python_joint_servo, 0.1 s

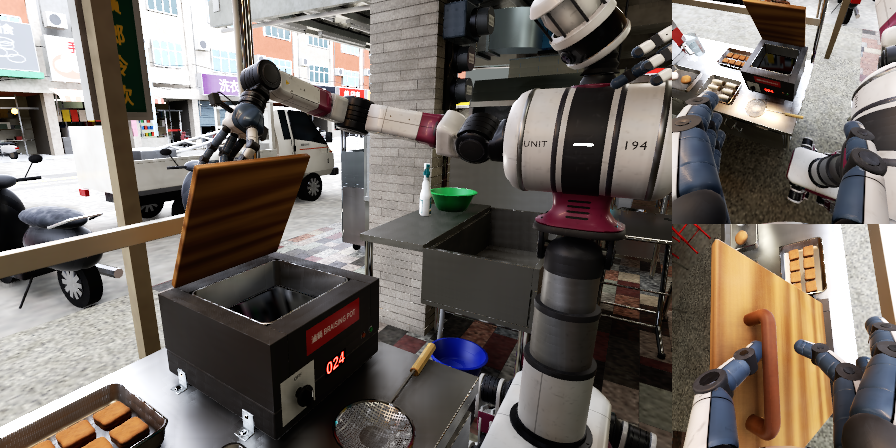R joints 149 79 44 77 110 71 -93, 547 -595 456, 57 16 -81, 1 -98 -20, 30, tips 0 -30 147, 23 86 141, 0 18 146, -23 86 141. L joints 142 65 93 137 134 51 -84, 283 68 611, 26 -78 -56, -96 -27 -8, 126, tips 0 76 145, 23 -74 147, 0 -74 147, -23 -74 147. Torso joints 335. Camera 1078 84 542, -77 -59 -25, -60 80 -2
right.servo_j([2.605, 1.379, 0.767, 1.342, 1.919, 1.234, -1.623])
right.gripper.move(0.030)
right.move_thumb(0.000, -0.030, 0.147)
right.move_index(0.023, 0.086, 0.141)
right.move_middle(0.000, 0.018, 0.146)
right.move_ring(-0.023, 0.086, 0.141)
left.servo_j([2.482, 1.142, 1.625, 2.398, 2.334, 0.883, -1.466])
left.gripper.move(0.126)
left.move_thumb(0.000, 0.076, 0.145)
left.move_index(0.023, -0.074, 0.147)
left.move_middle(0.000, -0.074, 0.147)
left.move_ring(-0.023, -0.074, 0.147)
torso.move(0.335)

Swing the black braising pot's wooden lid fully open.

right.servo_j([2.587, 1.360, 0.772, 1.267, 1.955, 1.246, -1.676])
right.gripper.move(0.073)
right.move_thumb(0.000, -0.053, 0.142)
right.move_index(0.023, 0.100, 0.131)
right.move_middle(0.000, 0.045, 0.147)
right.move_ring(-0.023, 0.100, 0.131)
left.servo_j([2.483, 1.139, 1.624, 2.398, 2.333, 0.882, -1.464])
